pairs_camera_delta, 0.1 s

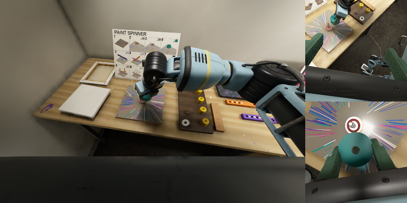R -30 -33 511, -19 34 92, 85 -42 33, 51. L -267 -49 137, 75 11 65, 38 73 -57, 110. Base. Head 0 53. Camera 505, 0 -60 -80

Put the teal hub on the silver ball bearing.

R: position x=-3 y=+0 z=-1 rotation rx=+0.0 ry=-0.2 rz=+0.1 grip=-10 | L: position x=+0 y=+0 z=+0 | base forward=+0 left=+0 turn_left=+0.0
